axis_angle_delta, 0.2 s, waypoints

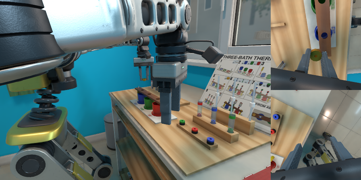R 315 -356 173, 0 0 -100, -71 -71 0, 68. L 433 174 151, 1 0 -100, -97 26 -1, 25. Base. Camera 144 -662 325, 26 93 -26, 96 -28 -5

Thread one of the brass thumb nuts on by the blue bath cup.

right position: 0.0 0.0 0.0
left position: -2.4 1.8 0.4; rotation: 0.20 0.98 -0.02 0.6; gripper: 1.5
base: 0.0 0.0 0.0
